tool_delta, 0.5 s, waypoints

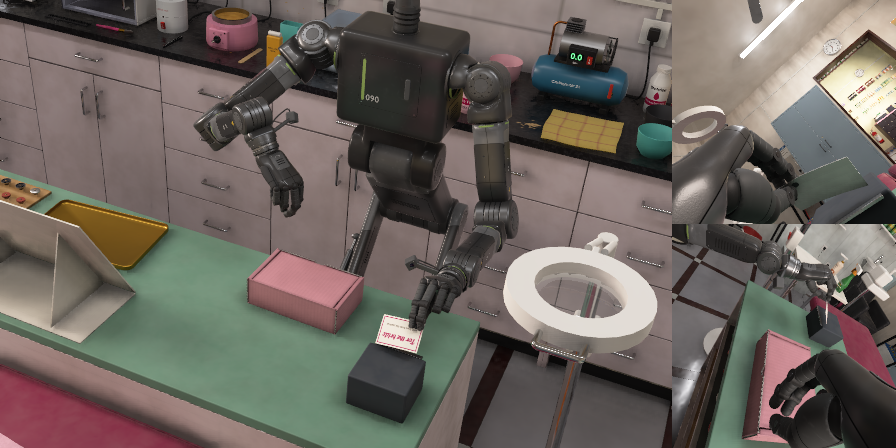R -57 1039 1657, 0 100 0, 69 0 -72, 3, tips 15 38 124, 24 55 125, 6 56 125, -10 40 66, -22 39 59. L 214 1071 1308, -36 47 -81, 24 88 40, 0, tips 15 -42 124, 24 -52 126, 6 -53 125, -10 -43 56, -22 -42 51. Camera 2005, 3 54 84, 100 -5 0

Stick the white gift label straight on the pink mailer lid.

R500500500500500500499t500500501i500500500m500500500r500500499l500500499 L499499499500502496500t502488496i499507497m499504497r500500500l501501501
